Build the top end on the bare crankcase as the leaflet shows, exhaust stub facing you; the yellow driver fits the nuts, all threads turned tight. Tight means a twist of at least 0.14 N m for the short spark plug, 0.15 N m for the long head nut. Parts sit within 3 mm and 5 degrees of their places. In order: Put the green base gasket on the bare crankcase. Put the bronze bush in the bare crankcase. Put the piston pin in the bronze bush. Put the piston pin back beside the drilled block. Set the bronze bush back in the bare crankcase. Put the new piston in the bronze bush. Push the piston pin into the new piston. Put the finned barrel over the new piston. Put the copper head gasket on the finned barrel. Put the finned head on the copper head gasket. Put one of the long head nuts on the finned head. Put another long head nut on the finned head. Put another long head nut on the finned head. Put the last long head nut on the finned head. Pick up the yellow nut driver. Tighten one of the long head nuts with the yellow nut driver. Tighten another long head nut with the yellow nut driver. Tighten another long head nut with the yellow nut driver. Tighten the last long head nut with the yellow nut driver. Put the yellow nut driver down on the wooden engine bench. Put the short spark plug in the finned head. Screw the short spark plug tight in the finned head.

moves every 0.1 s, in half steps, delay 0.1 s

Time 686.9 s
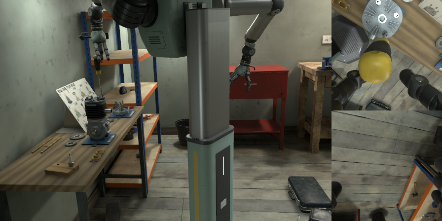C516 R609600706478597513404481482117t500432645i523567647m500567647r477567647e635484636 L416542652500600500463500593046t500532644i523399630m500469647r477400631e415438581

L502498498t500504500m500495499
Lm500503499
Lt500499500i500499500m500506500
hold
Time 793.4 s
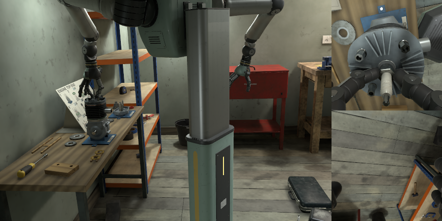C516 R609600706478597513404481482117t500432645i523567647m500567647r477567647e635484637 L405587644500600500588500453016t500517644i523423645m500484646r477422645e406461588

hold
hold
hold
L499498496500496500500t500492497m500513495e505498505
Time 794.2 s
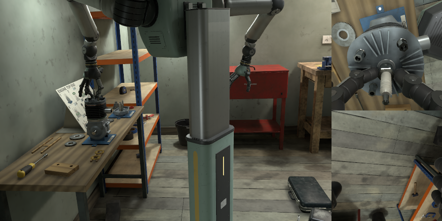C516 R610600706478597513404480482117t500432645i523567647m500567647r477567647e635484637 L405586643500600500592500461019t500519645i523423645m500482646r477422645e406460588

L498498498502438500500t500501500m500499500e475530482
L500498498502414498500t500505500i500497499m500496500r500497499e461552471
L499498496500394498500t500507500i500488494m500495500r500488494e463558471
L499498496500384500500i500482490m500496500r500486492
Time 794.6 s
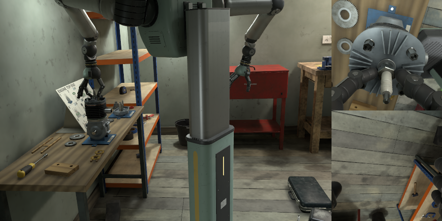C516 R609600706478597513404481482117t500432645i523567647m500567647r477567647e635484637 L405586643500600500598500522026t500522645i523419643m500479646r477418643e399469582

L500498498500382500500t500503500i500484490r500486492
L502498498500382500500i500486490r500487491
L501498496500384500500r500490492
L501498496500382498500i500494495
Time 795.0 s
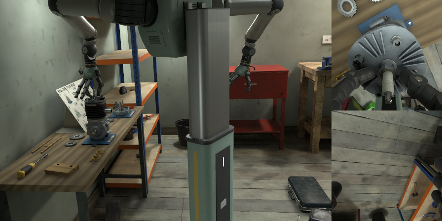C516 R610600706478597513404480482117t500432645i523567647m500567647r477567647e635484637 L405586643500600500544500590031t500525645i523401632m500477646r477401632e396477579

L499500496500384498500r500496497e495522495
L499500496500386500500
L500498498500386500500
L502498498500386500500e497524497
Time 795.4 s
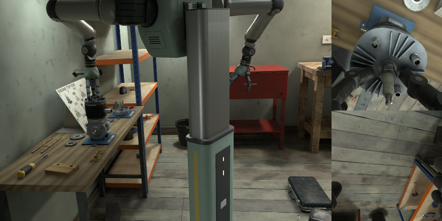C516 R609600706478597513404481482117t500432645i523567647m500567647r477567647e635484637 L405586643500600500459500591031t500525645i523398629m500477646r477398630e395482577

L501498496500384500500
L501498496500384500500e496518499
L498498498500382500500e502506502
L500498498500384500500e501506504
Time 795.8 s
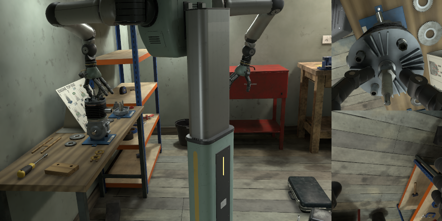C516 R609600706478597513404481482117t500432645i523567647m500567647r477567647e635484637 L405586643500600500404500527031t500525645i523398629m500477646r477397629e394486576

L502498498500382498500e502500502
L500496498500380498500e502496502
L501498496500382500500e502500502
L503498497500384500500e500504502
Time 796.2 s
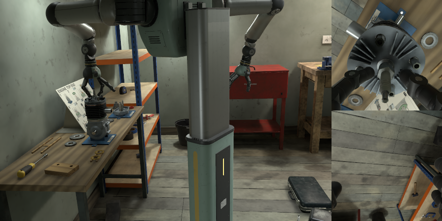C516 R610600706478597513404481482117t500432645i523567647m500567647r477567647e635484637 L405586644500600500418500443031t500525645i523398629m500477646r477397629e394486576

L500498498500382500500e503496505
L498498498500382500500e501500504
Re499496504 L500498498502380500500e502498502
L501498496502382500500e498500500
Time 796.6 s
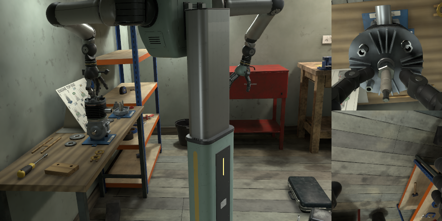C516 R610600706478597513404481482117t500432645i523567647m500567647r477567647e635484637 L405586644500600500494500400031t500525645i523398629m500477646r477397629e394486577

L501498496500384498500e500498502
Re498506502 L500498498500382498500
L501500496500388500500e500514500
L501498496500428500500
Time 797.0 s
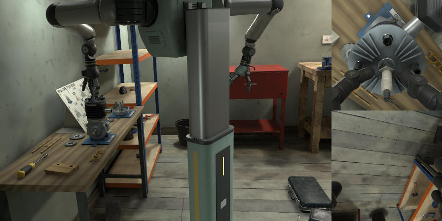C516 R609600706478597513404481482117t500432645i523567647m500567647r477567647e635484637 L405586644500600500572500431031t500525645i523398629m500477646r477397629e394487576

L500496498502472500500
L501500496
L501498496500500500500
Lt500499500m500501500
L498502498500504500500t500495500m500504500
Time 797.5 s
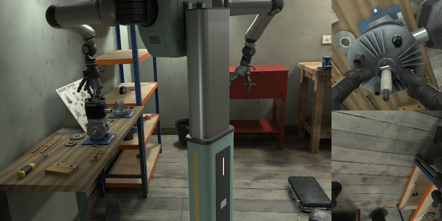C516 R610600706478597513404481482117t500432645i523567647m500567647r477567647e635484637 L406585644500600500580500440031t500525645i523398629m500477646r477397629e394488576

L498504498500508500500
L501504496500516500500t500495500m500504500
L501500496500528500500t500495500m500504500
L500498498500556500500t500495500m500504500
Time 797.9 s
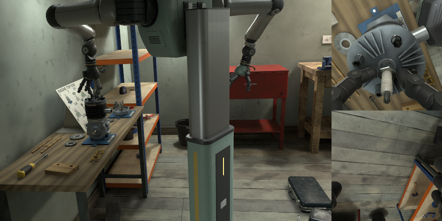C516 R609600706478597513404481482117t500432645i523567647m500567647r477567647e635484637 L405586644500600500574500433022t500521645i523398629m500481646r477397629e394487576

L500498498500588500500t500498499m500503499
L500498498502602500500t500493497i500503503m500512495r500504503e505472507
L500498498502604500500t500488495i500505504m500520492r500506505
L499498496500604500500t500486494i500506505m500521491r500506505
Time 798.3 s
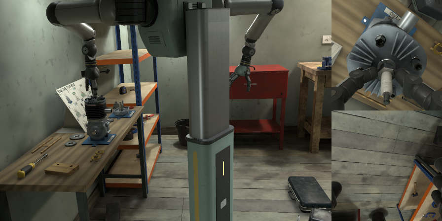C516 R609600706478597513404481482117t500432645i523567647m500567647r477567647e635484637 L405586644500600500518500402017t500518644i523399630m500484645r477400631e395482578

L499496496500604500500t500485494i500506505m500521491r500506505
L501496496500606502500i500506505r500506505e510470512
L501496496500606502500i500507505r500507505
L501496496500606500500i500507504r500507504
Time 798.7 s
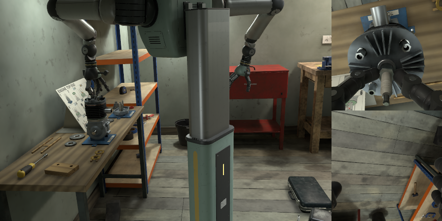C516 R609600706478597513404481482117t500432645i523567647m500567647r477567647e635484637 L405586644500600500443500418015t500517644i523406636m500484645r477406637e396477580

L500496498500604500500i500507504r500507504e511472513
L500498498500606500500i500507504r500507504
L501498496500606500500i500507504r500507504e508484508
L501496496502606500500i500507504r500507503e503494503
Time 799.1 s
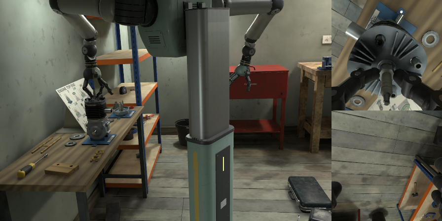C516 R609600706478597513404481482117t500432645i523567647m500567647r477567647e635484637 L405587644500600500401500483015t500517644i523415641m500484645r477415642e398472582

L501496496502606500500i500506503r500505502e502500502
L501498496500606502500r500504502e500500500
L501498496500604502500e503500505
L501496496500606500500e502500502
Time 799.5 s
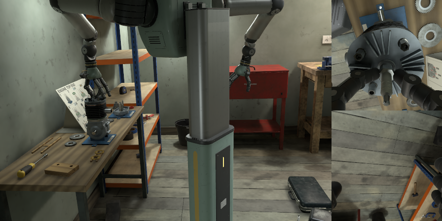C516 R609600706478597513404481482117t500432645i523567647m500567647r477567647e635484637 L405587644500600500419500559015t500517644i523421645m500484645r477421645e398472582

L501498496500606500500e500500500
L501498496500604502500e502500502
L501498496500606502500e500500500
L501498496500606500500e502498502
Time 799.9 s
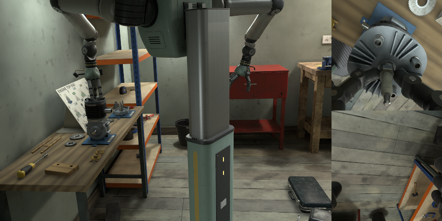C516 R609600706478597513404481482117t500432645i523567647m500567647r477567647e635484637 L405587644500600500485500599015t500517644i523421645m500484645r477422645e398472582

L499498496500606500500e500500500
L499498496500606500500e500500500
L499496496500606500500e500500500
L499498496502604500500e500500500
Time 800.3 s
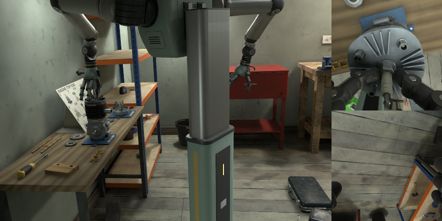C516 R610600706478597513404481482117t500432645i523567647m500567647r477567647e635484637 L405587644500600500561500579015t500517644i523421645m500485645r477422645e399472582

L501498496502604500500e503492503
L501496496500606502500
L501498496500606502500
L501498496500604500500
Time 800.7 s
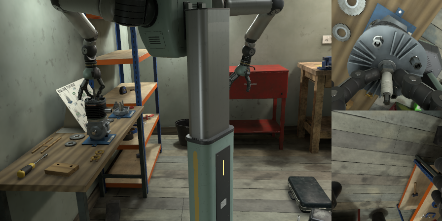C516 R609600706478597513404481482117t500432645i523567647m500567647r477567647e635484637 L405587644500600500599500512015t500517644i523421645m500484645r477422645e400468583

L501498496500600500500e526460520
L501498496500566500500
L501496496500526500500
Lt500488495i500501500m500518492
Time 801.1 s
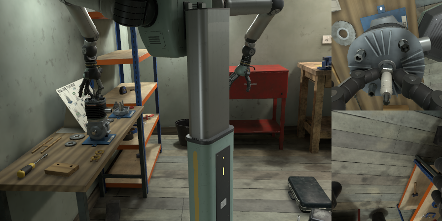C516 R610600706478597513404481482117t500432645i523567647m500567647r477567647e635484637 L405587643500600500589500455015t500517644i523421645m500484645r477422645e404463586

Lt500490496m500516494
Lt500494498i500502501m500509497r500501500
Lt500495498i500501500m500508497
hold
L499496496m500509497r500499500
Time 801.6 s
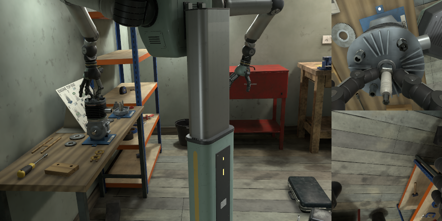C516 R610600706478597513404481482117t500432645i523567647m500567647r477567647e635484637 L405587643500600500589500455017t500518644i523424645m500483646r477423645e404463586

hold
hold
L501496496500496500500i500499500m500508498e503496503
L501496496502490500500t500498499m500503499e503496503
L501496496502484500500t500501500i500501500m500499500
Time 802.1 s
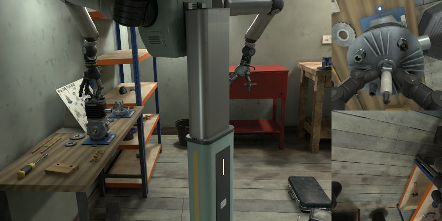C516 R609600706478597513404481482117t500432645i523567647m500567647r477567647e635484637 L405586643500600500591500458017t500518644i523423645m500483646r477422645e404462586

L499498496500478500500i500501500
L499498496500460500500t500501500
L500498498500440500500t500501500m500499500
L500498498500416498500t500503500i500496499m500497500r500497498e477536483
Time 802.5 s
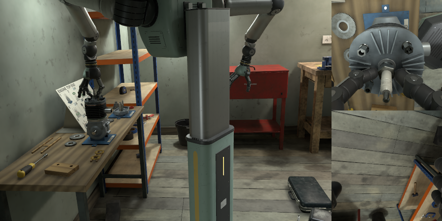C516 R610600706478597513404481482117t500432645i523567647m500567647r477567647e635484637 L405586643500600500599500487021t500520645i523424645m500481646r477422645e403464585

L501498496500398498500t500505500m500496500
L499498496500390498500t500505500m500496500
L498498498500388500500t500503500i500493496m500498500r500492496
L501498496500388500500i500486492r500486492
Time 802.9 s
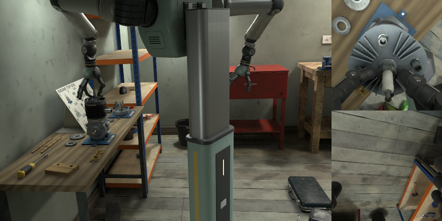C516 R609600706478597513404481482117t500432645i523567647m500567647r477567647e635484637 L405586643500600500578500562030t500524645i523419643m500477647r477418643e398472581

L501498496500386500500i500486492r500484490
L501498496500388500500i500487491r500487491
L501498496500388500500i500490492r500491493
L500498498500386498500r500494495e497522497
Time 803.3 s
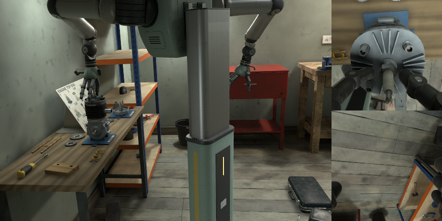C516 R610600706478597513404481482117t500432645i523567647m500567647r477567647e635484637 L405586643500600500505500600030t500525645i523402633m500477647r477402633e395479578

L500500498502388498500i500495496
L500498498500388500500
L501498496500388500500
L500498498500388500500r500499499e498516500
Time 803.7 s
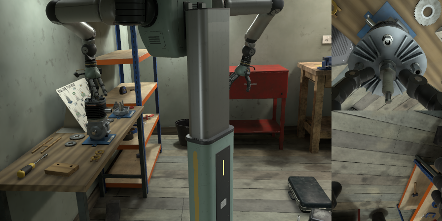C516 R609600706478597513404481482117t500432645i523567647m500567647r477567647e635484637 L405586644500600500428500569030t500525645i523397629m500477647r477398630e394485576

L501498496500390500500e505494505
L501498496500388500500e501494504
L500498498500388500500e499494504
L500498498500388498500e502502502
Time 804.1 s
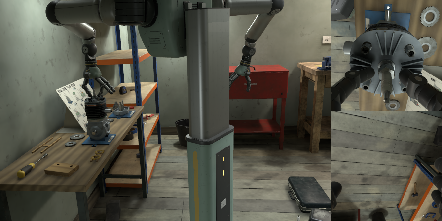C516 R610600706478597513404481482117t500432645i523567647m500567647r477567647e635484637 L405586643500600500400500493030t500525645i523397629m500477647r477398629e394484577

L500496498502386498500
L499498496500388500500e498506500
L499498496500388500500e503484507
L500496498500388500500e503486507
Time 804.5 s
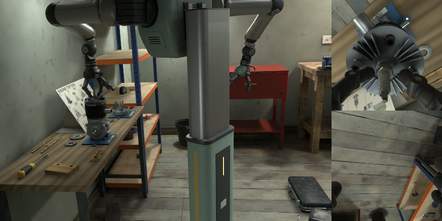C516 R609600706478597513404481482117t500432645i523567647m500567647r477567647e635484637 L405586643500600500440500420030t500525645i523397629m500477647r477398629e394484577

L502498498500388498500e500498502
L502500498500388498500e500502502
L498498498500388500500e500502502
L499498496500388500500
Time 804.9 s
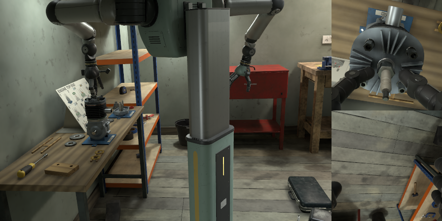C516 R609600706478597513404481482117t500432645i523567647m500567647r477567647e635484637 L405585644500600500521500402030t500525645i523397629m500477647r477398629e394484577

L501498496502396500500e497516495
L501498496502434500500
L501498496500476500500
hold
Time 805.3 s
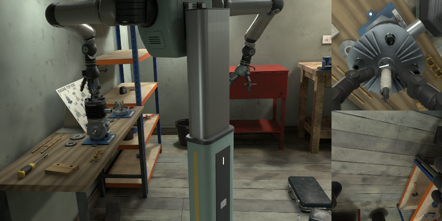C516 R609600706478597513404481482117t500432645i523567647m500567647r477567647e635484637 L405585644500600500566500425030t500525645i523397629m500477647r477398629e394486576

L500498498
hold
hold
L501500496
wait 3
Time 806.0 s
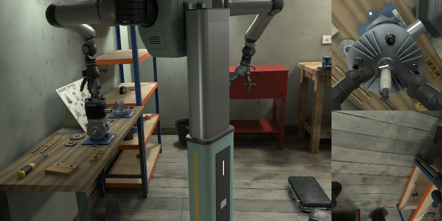C516 R609600706478597513404481482117t500432645i523567647m500567647r477567647e635484637 L405585644500600500565500424030t500525645i523397629m500477647r477398629e394486576

L498504498500504500500t500497500m500503500
L498506498500510500500t500496500m500505500
L500504498500518500500t500496500
L500500498500528500500t500496500m500505500
L500498498500558500500t500496500m500505500
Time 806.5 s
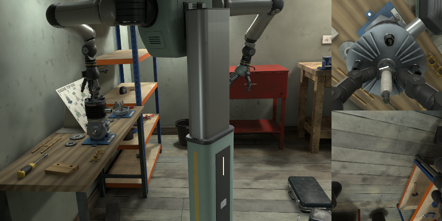C516 R609600706478597513404481482117t500432645i523567647m500567647r477567647e635484637 L405587644500600500557500418023t500521645i523397629m500481647r477398629e394486577

L500498498502586500500t500501500m500501500
L503498497500600500500t500496499i500501501m500508497r500502502e506474510
L501498496500602500500t500490496i500504503m500516493r500505504
L501498496500602500500t500485494i500507506m500523489r500506505
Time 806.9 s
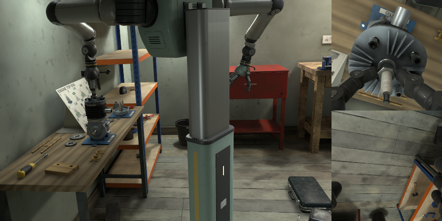C516 R609600706478597513404481482117t500432645i523567647m500567647r477567647e635484637 L405586644500600500497500400018t500519644i523398630m500483646r477398630e395482578

L499498496500602500500i500506505r500506505e508472510
L499498496500602500500t500486495i500506505m500522490r500506505
L501498496500602502500i500506505r500507505
L499496496502602502500i500507505r500507505e511470513
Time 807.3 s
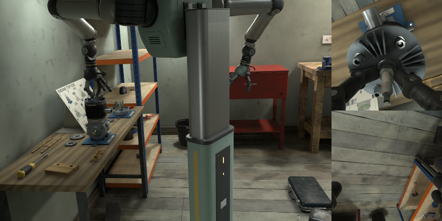C516 R610600706478597513404481482117t500432645i523567647m500567647r477567647e635484637 L405587644500600500428500430015t500517644i523405636m500485646r477406636e397476580

L498498498500602500500r500507504
L499498496500602500500r500507504e507488508
L499496496500602500500i500503502m500523490r500507504
L499498496500602502500r500507504e503500505
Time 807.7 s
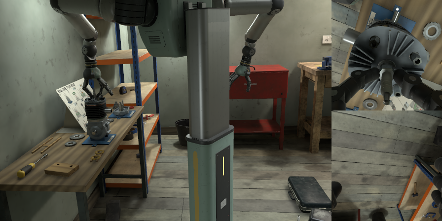C516 R610600706478597513404481482117t500432645i523567647m500567647r477567647e635484637 L405587644500600500400500500015t500517644i523411640m500484646r477414641e398472582

L499498496500602502500
L499498496500602500500e500500500
L499498496500604500500e498504498
L499498496502602500500e500500500
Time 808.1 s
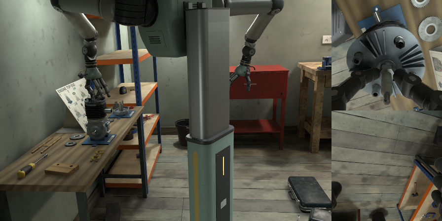C516 R610600706478597513404481482117t500432645i523567647m500567647r477567647e635484637 L405587644500600500428500570015t500517644i523413641m500485646r477420644e398472581

L499498496502594502500e500506502
L499498496500560502500
hold
hold
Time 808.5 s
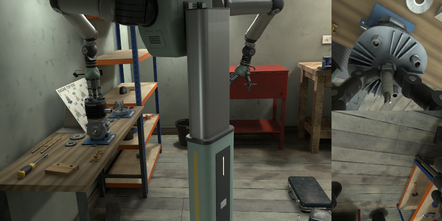C516 R610600706478597513404481482117t500432645i523567647m500567647r477567647e635484637 L405587644500600500476500597015t500518644i523413641m500485646r477420644e398472581

hold
L499496496502500500500
L497496495
L497496495500500500500
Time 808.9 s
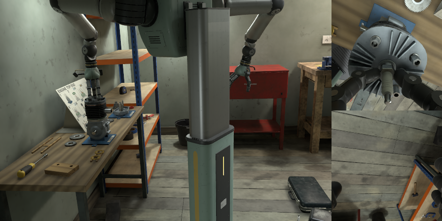C516 R609600706478597513404481482117t500432645i523567647m500567647r477567647e635484637 L405587644500600501477499597015t500518644i523413641m500485646r477420644e398472581

L497496497500500500500
hold
L499496496500502500500
L499496496500506500500
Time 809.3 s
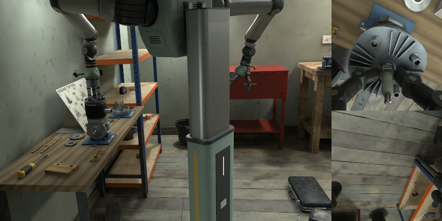C516 R610600706478597513404481482117t500432645i523567647m500567647r477567647e635484637 L405587643500600500478500598015t500518644i523413641m500485646r477420644e398472581

L497496497500508500500
L498496498502516500500
L498496498502528502500
L497496495500554502500e500504500
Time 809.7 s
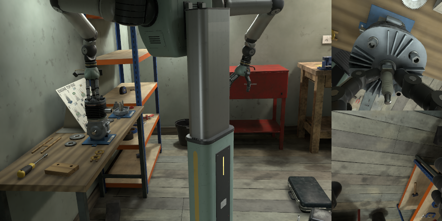C516 R610600706478597513404481482117t500432645i523567647m500567647r477567647e635484637 L405587643500600500492500600015t500518644i523413641m500485646r477420644e399471582

L497496497500578500500
L498498498500590500500e500502500
L499496496500594502500e500504502
L499496496500594502500e500500500
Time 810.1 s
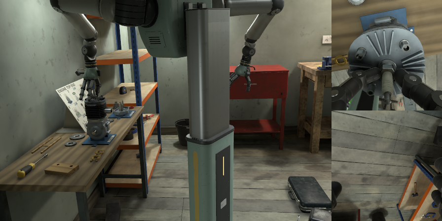C516 R610600706478597513404481482117t500432645i523567647m500567647r477567647e635484637 L405587643500600500553500585015t500518645i523413641m500485646r477420644e398472581

L498498498500588500500t500485494m500521491r500501500
L498496498500554500500
L499496496502520500500
Lm500521490r500501500
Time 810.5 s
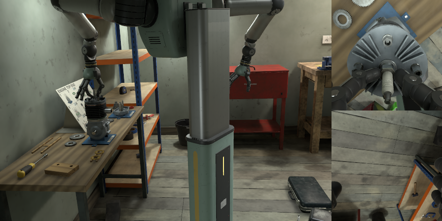C516 R610600706478597513404480482117t500432645i523567647m500567647r477567647e635484637 L405587643500600500583500556015t500518645i523413641m500485646r477421645e399471582

L499498496500500500500
hold
Lt500489495m500516493
L499496496500496500500t500496499m500506498
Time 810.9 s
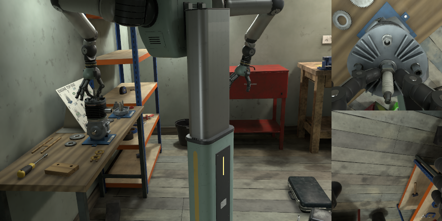C516 R610600706478597513404481482117t500432645i523567647m500567647r477567647e635484637 L405587643500600500583500556015t500518645i523413641m500485646r477422645e399471582

L498496498500492500500t500501500m500499500
L498498498500484500500
L501498496500476500500m500499500
L501498496500460500500t500500499m500499500
